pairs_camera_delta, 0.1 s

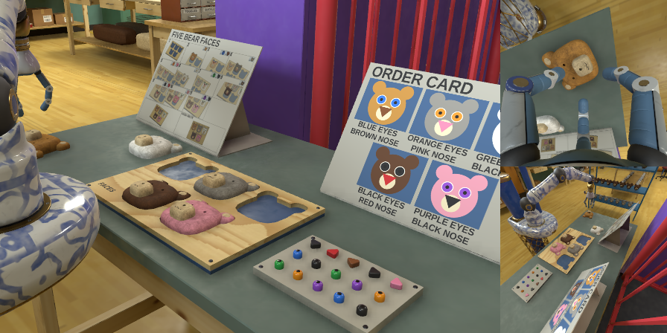R -581 -155 1351, 0 93 38, 8 -38 92, 62, tips 0 -39 146, 33 20 146, -34 19 147. Base. Camera 488, 0 -92 -38

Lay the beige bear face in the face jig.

position x=-8 y=-3 z=+10 rotation rx=+0.9 ry=+1.2 rz=+0.8 grip=+1 thumb thumb_x=+0 thumb_y=+0 thumb_z=+0 index index_x=+0 index_y=+0 index_z=+0 middle middle_x=+0 middle_y=+0 middle_z=+0 | base forward=+0 left=+0 turn_left=+0.0
